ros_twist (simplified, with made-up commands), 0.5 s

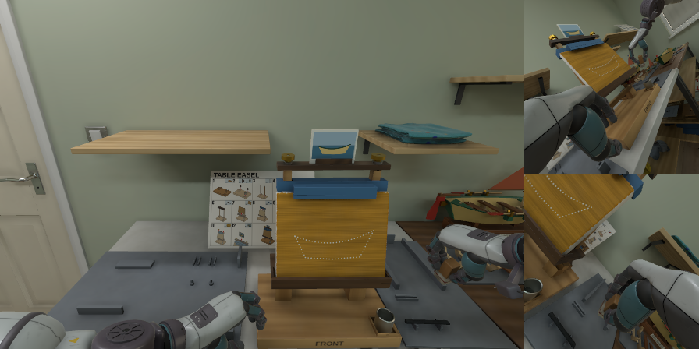R 703 -441 982, 32 -17 -93, 92 27 27, 18, tips 21 39 153, 33 77 154, 9 77 154. L 613 34 892, 38 -37 -85, -60 60 -53, 38, tips 22 -29 154, 34 -87 155, 9 -87 155. Base. Head 0 20. Camera 242 0 1389, 94 0 -34, 0 -100 0

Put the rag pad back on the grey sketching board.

right_twist: {linear: {x: 0.059, y: -0.102, z: -0.103}, angular: {x: 0.14, y: 0.42, z: 0.53}}
right_gripper: {position: 0.003}
right_thumb: {thumb_x: 0.000, thumb_y: 0.000, thumb_z: 0.000}
right_index: {index_x: 0.000, index_y: 0.000, index_z: 0.000}
right_middle: {middle_x: 0.000, middle_y: 0.000, middle_z: 0.000}
left_twist: {linear: {x: 0.000, y: 0.000, z: 0.000}, angular: {x: 0.00, y: 0.00, z: 0.00}}
left_gripper: {position: 0.038}
left_thumb: {thumb_x: 0.000, thumb_y: 0.000, thumb_z: 0.000}
left_index: {index_x: 0.000, index_y: 0.000, index_z: 0.000}
left_middle: {middle_x: 0.000, middle_y: 0.000, middle_z: 0.000}
cmd_vel: {linear: {x: 0.000, y: 0.000}, angular: {z: 0.000}}
head: {pan: 0.00, tilt: 0.00}
